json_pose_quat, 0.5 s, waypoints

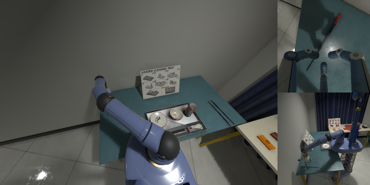R 598 305 847, 1 -2 -100, -15 -99 1, 26, tips 0 -21 133, 18 11 133, -18 11 133. Base. Camera 14 134 1601, 61 -14 -78, -23 -97 0
{"arm": {"position": [0.598, 0.305, 0.847], "rotation": [0.007, 0.997, -0.076, 0.006], "gripper": 0.026, "thumb": [0.000, -0.021, 0.133], "index": [0.018, 0.011, 0.133], "middle": [-0.018, 0.011, 0.133]}, "base": [0.000, 0.000, 0.000]}

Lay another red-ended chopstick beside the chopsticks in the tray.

{"arm": {"position": [0.594, 0.310, 0.777], "rotation": [0.007, 0.997, -0.072, 0.006]}}
